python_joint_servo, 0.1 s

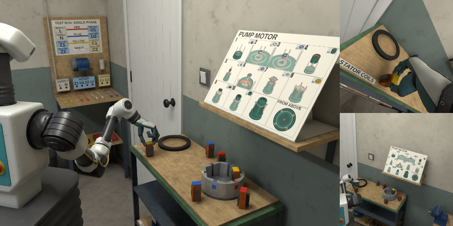R joints 41 -8 84 -45 -101 33, 560 -283 86, -16 -15 -98, 64 -77 2, 27, tips 16 26 124, 24 68 125, 7 67 125, -10 40 64, -22 39 58. Torso joints 326. Base. Camera -669 -696 693, 92 23 -33, 24 -97 -1
arm.servo_j([0.713, -0.147, 1.464, -0.790, -1.758, 0.578])
arm.gripper.move(0.027)
arm.move_thumb(0.016, 0.026, 0.124)
arm.move_index(0.024, 0.068, 0.125)
arm.move_middle(0.007, 0.067, 0.125)
arm.move_ring(-0.010, 0.040, 0.064)
arm.move_little(-0.022, 0.039, 0.058)
torso.move(0.326)
base.move(0.000, 0.000, 0.000)

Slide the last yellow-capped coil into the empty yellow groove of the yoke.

arm.servo_j([0.709, -0.146, 1.514, -0.771, -1.756, 0.523])
arm.gripper.move(0.012)
arm.move_thumb(0.017, 0.049, 0.117)
arm.move_index(0.022, 0.054, 0.121)
arm.move_middle(0.005, 0.054, 0.120)
arm.move_ring(-0.010, 0.040, 0.061)
arm.move_little(-0.020, 0.039, 0.056)
